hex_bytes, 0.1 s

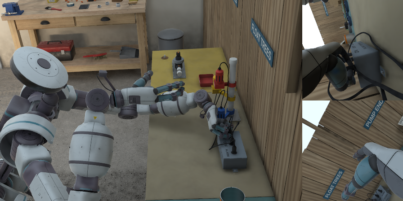R 5 629 1151, 66 -3 75, 76 6 -65, 119, tips 21 -14 152, 30 130 154, 6 130 155. L 330 1126 1458, 82 36 -44, 44 8 89, 2, tips 20 -43 131, 26 -75 137, 8 -55 81. Base. Camera 1211, -4 53 85, 100 7 0

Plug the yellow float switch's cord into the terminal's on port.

8008008008008008000008008008008008008008008008008027FE7F2800800800BFB7E686380E7ED77E80A80081683D800800800
